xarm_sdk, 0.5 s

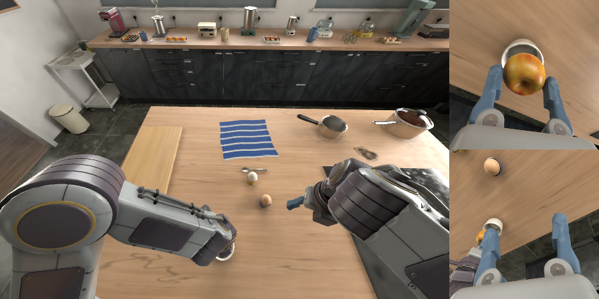R 402 -137 279, 0 0 -100, 0 -100 0, 72. L 273 56 119, 0 0 -100, 65 -76 0, 54. Base. Camera 229 27 684, 55 22 -80, 36 -93 0
right.set_servo_cartesian([401.7, -136.7, 279.3, -180.0, 0.0, 0.0])
right.set_gripper_position(850)
left.set_servo_cartesian([272.7, 56.0, 118.9, -179.8, -0.1, 40.2])
left.set_gripper_position(640)
base.move(0.0, 0.0, 0.0)

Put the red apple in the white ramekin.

right.set_servo_cartesian([401.8, -136.7, 279.4, -179.9, 0.0, 0.0])
left.set_servo_cartesian([264.5, 48.2, 63.3, -179.9, -0.1, 40.2])
left.set_gripper_position(583)
base.move(0.3, 0.0, 0.0)
